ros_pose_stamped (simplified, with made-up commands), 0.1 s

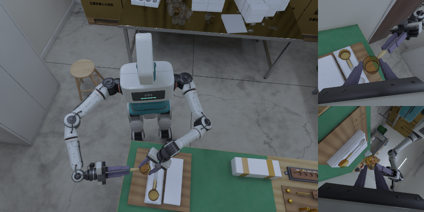R 552 -155 225, -7 98 -21, -53 14 84, 27. L 555 -50 225, 14 -56 -82, -53 -74 41, 60. Base. Camera 816 -1 1359, -51 5 -86, 9 100 0
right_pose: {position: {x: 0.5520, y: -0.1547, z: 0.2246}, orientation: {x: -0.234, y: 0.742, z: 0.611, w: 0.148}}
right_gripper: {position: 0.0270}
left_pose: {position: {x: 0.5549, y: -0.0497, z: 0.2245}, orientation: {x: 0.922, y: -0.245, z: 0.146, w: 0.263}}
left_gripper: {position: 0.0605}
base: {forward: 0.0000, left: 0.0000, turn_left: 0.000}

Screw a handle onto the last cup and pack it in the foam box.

right_pose: {position: {x: 0.5472, y: -0.1711, z: 0.2218}, orientation: {x: -0.383, y: 0.713, z: 0.551, w: 0.204}}
left_pose: {position: {x: 0.5520, y: -0.0470, z: 0.2207}, orientation: {x: 0.929, y: -0.233, z: 0.138, w: 0.251}}
left_gripper: {position: 0.0476}
